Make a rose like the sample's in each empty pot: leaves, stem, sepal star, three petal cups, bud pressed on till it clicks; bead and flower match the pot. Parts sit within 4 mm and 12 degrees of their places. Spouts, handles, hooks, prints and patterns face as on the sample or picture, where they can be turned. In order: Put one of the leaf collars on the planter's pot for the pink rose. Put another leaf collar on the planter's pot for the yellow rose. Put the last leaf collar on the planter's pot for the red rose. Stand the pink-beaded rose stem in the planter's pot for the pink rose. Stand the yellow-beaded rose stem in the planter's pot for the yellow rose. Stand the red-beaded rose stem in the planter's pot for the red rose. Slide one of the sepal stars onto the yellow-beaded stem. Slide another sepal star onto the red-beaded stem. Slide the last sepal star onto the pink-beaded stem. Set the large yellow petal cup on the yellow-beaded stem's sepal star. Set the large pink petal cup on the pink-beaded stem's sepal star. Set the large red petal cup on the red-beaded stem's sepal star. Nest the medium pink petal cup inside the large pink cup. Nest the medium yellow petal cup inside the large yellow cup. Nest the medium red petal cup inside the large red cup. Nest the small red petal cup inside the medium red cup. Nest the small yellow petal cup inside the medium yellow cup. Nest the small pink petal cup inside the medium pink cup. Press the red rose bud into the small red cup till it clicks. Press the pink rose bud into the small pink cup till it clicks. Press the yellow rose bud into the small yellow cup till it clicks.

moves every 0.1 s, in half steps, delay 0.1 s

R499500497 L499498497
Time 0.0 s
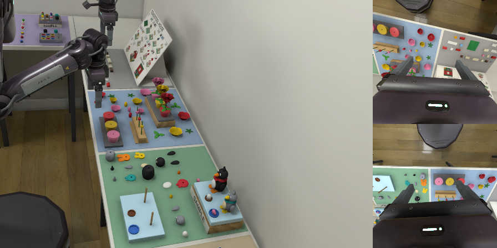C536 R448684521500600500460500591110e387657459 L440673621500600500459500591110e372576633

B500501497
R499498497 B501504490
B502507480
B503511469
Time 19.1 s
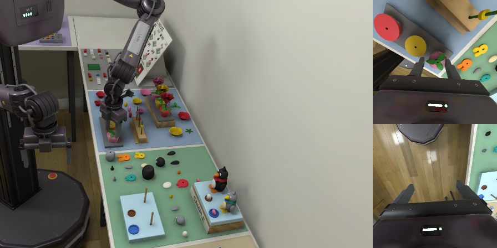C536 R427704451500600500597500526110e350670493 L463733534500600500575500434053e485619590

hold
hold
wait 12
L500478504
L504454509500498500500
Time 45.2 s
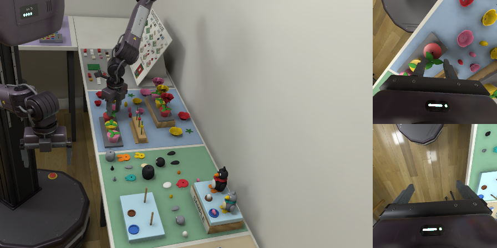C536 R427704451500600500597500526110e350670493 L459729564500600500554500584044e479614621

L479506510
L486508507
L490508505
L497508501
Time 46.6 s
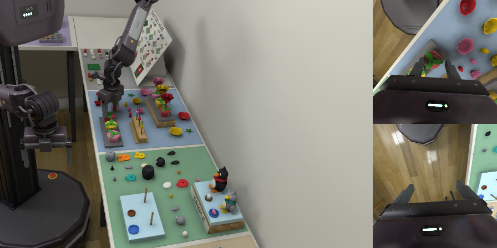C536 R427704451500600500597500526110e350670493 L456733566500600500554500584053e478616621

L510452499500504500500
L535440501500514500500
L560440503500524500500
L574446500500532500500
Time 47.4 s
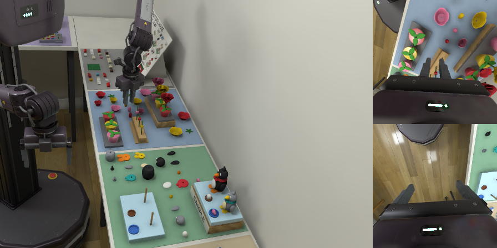C536 R427704451500600500597500526110e350671493 L476715566500600500577500564021e477603628

L528502501501512498500
L512504500
L503502499
L498500499500500500500
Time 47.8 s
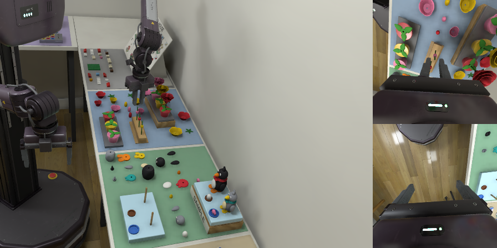C536 R427704451500600500597500526110e350671493 L484715567500600500583500556021e478603627

hold
hold
L497514501
L497532501
L498544499
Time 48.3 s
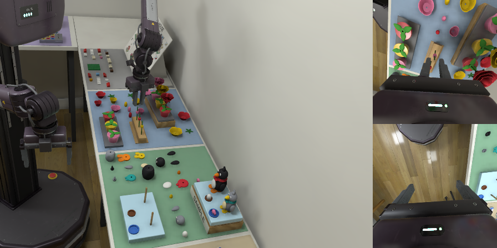C536 R427704451500600500597500526110e350671493 L484717567500600500583500556021e478603627

L497544498
L497534501
L497520501
L497508501
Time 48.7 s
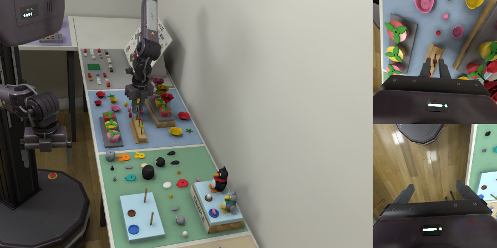C536 R427704451500600500597500526110e350671493 L484727567499600500583500556021e479608623

hold
hold
L497498498500500500497
hold
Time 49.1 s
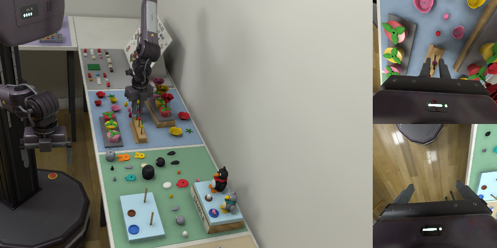C536 R427704451500600500597500526110e350671493 L484727567500600500583500556021e479608623

hold
hold
L497498501500500500497
hold
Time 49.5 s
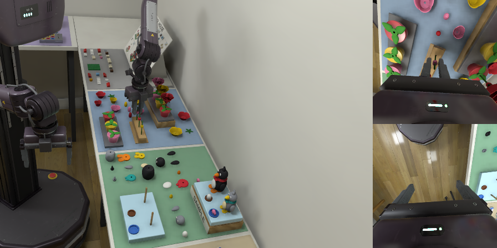C536 R427704451500600500597500526110e350671493 L484727566500600500583501556015e479608623

L498500499500500500497
hold
L498498499500500500497
L497498501
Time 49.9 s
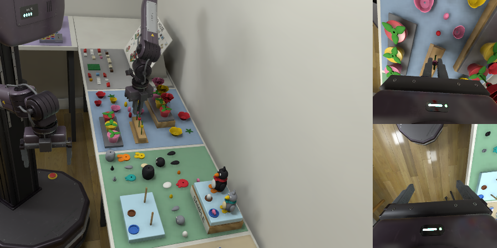C536 R427704451500600500597500526110e350671493 L484727566499600500583501556012e479608623

L497498501500500500497
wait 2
L497480501e502486501
L497462498
L495450492
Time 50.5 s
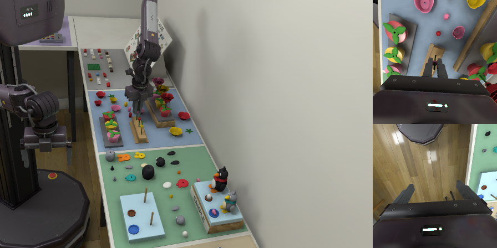C536 R427704451500600500597500526110e349670493 L484725567499600500583501555011e479606624

L489446484501502498500
L476448459501504498500
L463456439500506500500
L456468424500508500500e529498436
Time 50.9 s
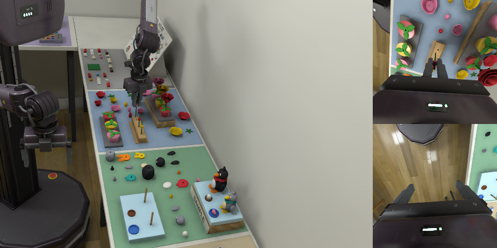C536 R427704452500600500597500526110e349670493 L481714560500600500584500554011e481603621

L453480418500506500500e531502418
L451492417500506500500
L452500419500506500500
L460506436500506500500
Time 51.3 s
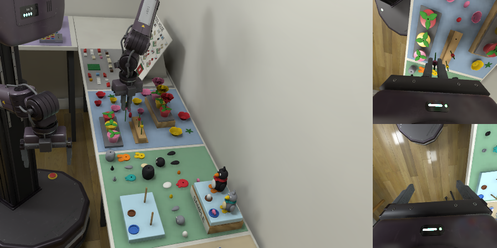C536 R427704451500600500597500526110e350670493 L472710545500600500587500550011e486604608

L469506452500504500500
L479504470500504500500
L487502480
L493502488
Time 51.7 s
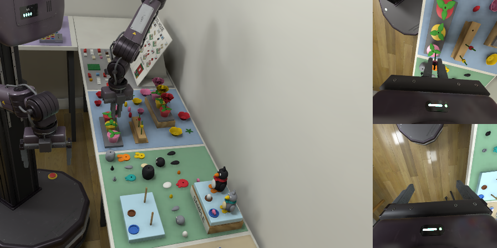C536 R427704451500600500597500526110e349670493 L466712533500600500588500547011e488608595

hold
hold
hold
hold
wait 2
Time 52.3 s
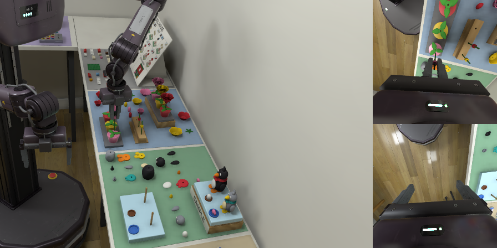C536 R427704451500600500597500526110e349670493 L465712532500600500589500546011e488609593

hold
L495504504
L490510508
L491512506
L496510502
L500508500
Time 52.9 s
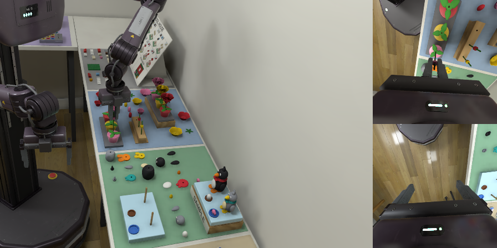C536 R427704451500600500597500526110e349670493 L464714533500600500589500546011e487610594

L500508500e502498494
L497508501
L497508501
L497508501
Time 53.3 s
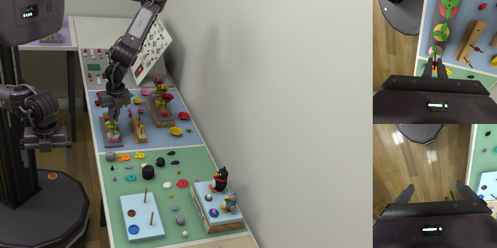C536 R427704451500600500597500526110e349671493 L464716533500600500589500546011e487610593

L497506501
L499504502
hold
hold
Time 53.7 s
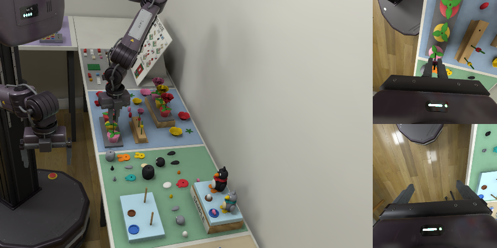C536 R427704451500600500597500526110e349670493 L464718533500600500589500546011e487611592

hold
L500508500
L500518500
L499522502
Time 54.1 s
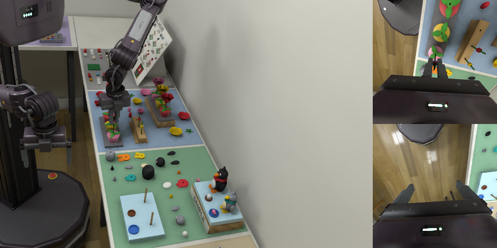C536 R427704451500600500597500526110e349671493 L464720533500600500589500546011e487612592

L499522502
L499518502
L497514501500500500510
hold
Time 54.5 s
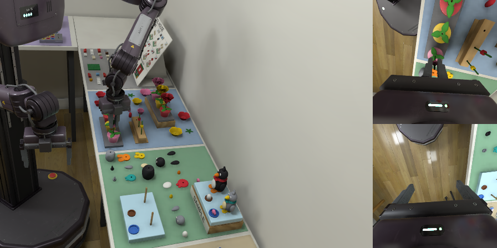C536 R427704451500600500597500526110e349671493 L464724533500600500589500546011e487614592

hold
hold
hold
hold
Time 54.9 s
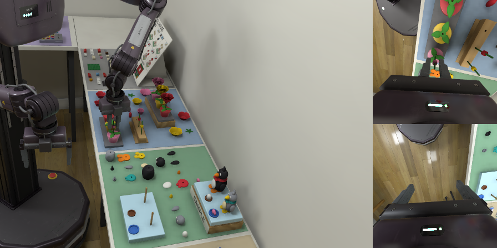C536 R427704451500600500597500526110e349671493 L464724533500600500589500546021e486615591

hold
L499480502
L499460502
L503450502
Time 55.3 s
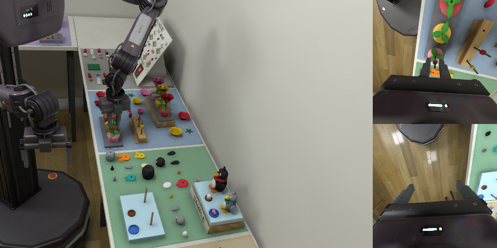C536 R427704451500600500597500526110e349671493 L464722533500600500589500546021e487614592

L511452505e506468513
L536460514
L561472523
L574488526
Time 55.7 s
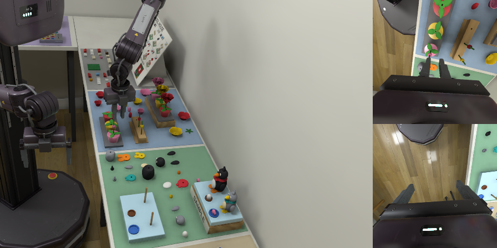C536 R427704451500600500597500526110e349670493 L472712536500600500589500546021e487606598

L575502527
L569510525
L561514523
L544514516
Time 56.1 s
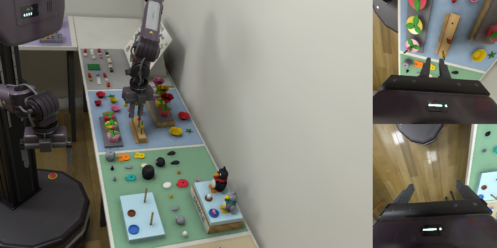C536 R427704451500600500597500526110e349670493 L486713541499600500589501546021e487605603

L527510510e501496498
L511506505
L502502501
L497500501
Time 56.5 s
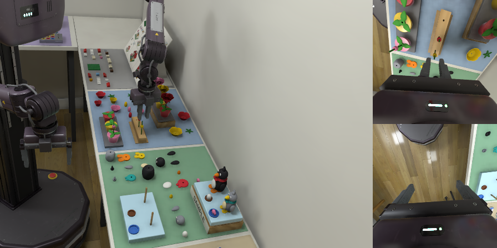C536 R427704451500600500597500526110e349670493 L492715542500600500589500546021e487605604

hold
hold
L498516499
L497532498
L497542498
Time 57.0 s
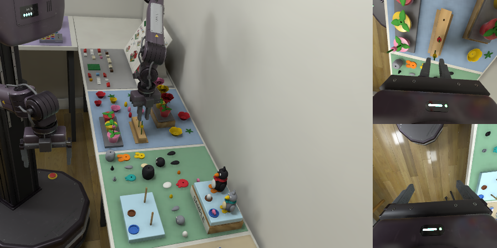C536 R427704451500600500597500526110e349670493 L492718542500600500589500546021e487605603

L498544499
L497536501
L499522502
L497508501
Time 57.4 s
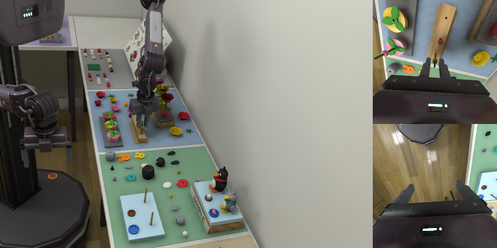C536 R427704451500600500597500526110e349670493 L492727542499600500589500546021e486611600

hold
hold
L498498499500500500497
hold
hold
